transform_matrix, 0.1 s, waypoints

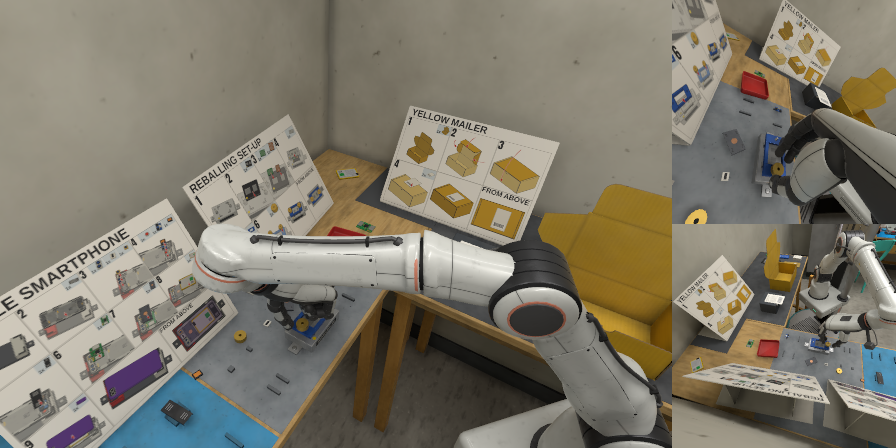R 427 453 80, 1 1 -100, 35 -94 -1, 32, tips 21 40 177, 33 93 178, 9 93 178, -14 58 94, -31 55 84. Camera -94 544 752, 74 -23 -63, -28 -96 2
matrix: 0.937 0.348 0.015 0.427 0.348 -0.937 0.012 0.453 0.018 -0.006 -1.000 0.080; gripper: 0.032; thumb: 0.021 0.040 0.177; index: 0.033 0.093 0.178; middle: 0.009 0.093 0.178; ring: -0.014 0.058 0.094; little: -0.031 0.055 0.084

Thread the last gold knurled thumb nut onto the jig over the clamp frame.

matrix: 0.835 0.519 0.180 0.435 0.489 -0.852 0.190 0.482 0.252 -0.070 -0.965 0.120; gripper: 0.038; thumb: 0.021 0.037 0.177; index: 0.033 0.096 0.178; middle: 0.009 0.096 0.178; little: -0.030 0.055 0.084
